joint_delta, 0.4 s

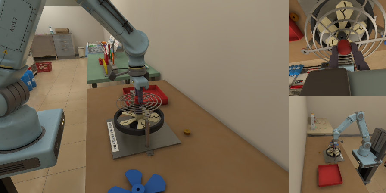R joints 20 26 18 113 -24 50 -8, 511 -44 162, 1 0 -100, -1 -100 0, 30. Torso joints 521. Base. Camera 356 -621 429, 28 87 -41, 95 -31 -2

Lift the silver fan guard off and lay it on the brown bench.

R550543477396488570426492 B500500500
